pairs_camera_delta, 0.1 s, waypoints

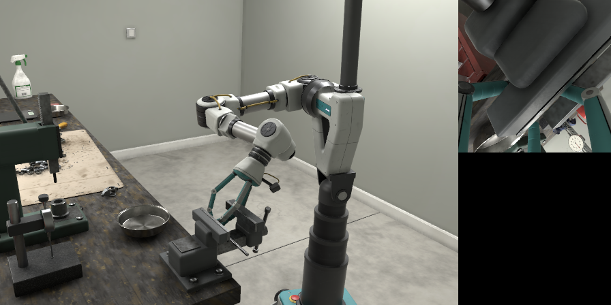R -37 191 1139, -55 82 -16, -47 -46 -75, 5, tips 0 -17 199, -1 3 195, -6 2 200. Base. Camera 655, 2 -94 -35

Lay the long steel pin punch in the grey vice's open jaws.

position x=+0 y=-1 z=+0 rotation rx=-0.1 ry=+0.0 rz=-0.2 grip=+32 thumb thumb_x=+1 thumb_y=+30 thumb_z=-12 index index_x=-24 index_y=-18 index_z=-15 middle middle_x=+36 middle_y=-21 middle_z=-23 | base forward=+0 left=+0 turn_left=+0.0
